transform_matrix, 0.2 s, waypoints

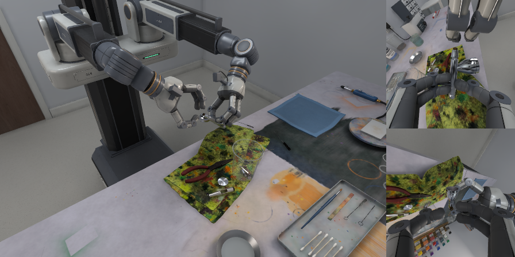R 693 -11 145, 26 68 -68, -45 71 54, 17, tips 0 -18 129, 12 16 130, -12 16 130. L 718 34 101, 32 -73 -60, -91 -6 -42, 5, tips 0 15 130, 12 -7 131, -12 -7 131. Camera 1149 -351 543, -65 44 -62, 59 81 -3
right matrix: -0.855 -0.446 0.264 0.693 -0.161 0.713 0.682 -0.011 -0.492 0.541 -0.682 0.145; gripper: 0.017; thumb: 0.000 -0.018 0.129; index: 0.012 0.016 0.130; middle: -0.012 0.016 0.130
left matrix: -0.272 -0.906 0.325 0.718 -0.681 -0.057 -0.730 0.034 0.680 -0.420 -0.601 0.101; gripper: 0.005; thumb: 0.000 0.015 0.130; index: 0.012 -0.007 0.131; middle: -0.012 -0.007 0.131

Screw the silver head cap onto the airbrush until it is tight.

right matrix: -0.404 -0.875 0.265 0.695 -0.555 0.465 0.690 -0.007 -0.727 0.131 -0.674 0.139; gripper: 0.018; index: 0.012 0.017 0.130; middle: -0.012 0.017 0.130
left matrix: -0.263 -0.907 0.328 0.719 -0.678 -0.068 -0.732 0.034 0.686 -0.415 -0.597 0.102; gripper: 0.000; thumb: 0.000 -0.003 0.119; index: 0.012 0.010 0.117; middle: -0.012 0.009 0.120
